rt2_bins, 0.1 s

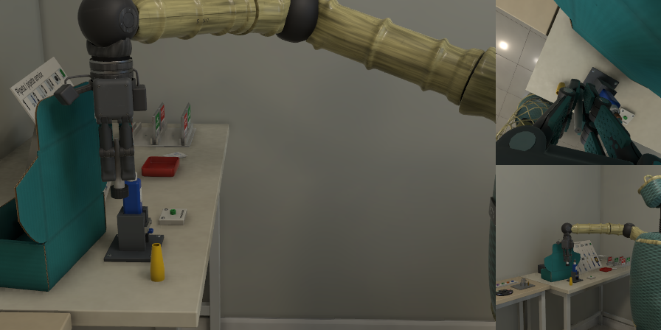R 784 48 180, 0 -1 -100, 36 -93 1, 9. Camera 436 925 485, 15 -94 -31, -99 -16 1

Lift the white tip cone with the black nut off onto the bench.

0 127 133 112 128 128 114 255
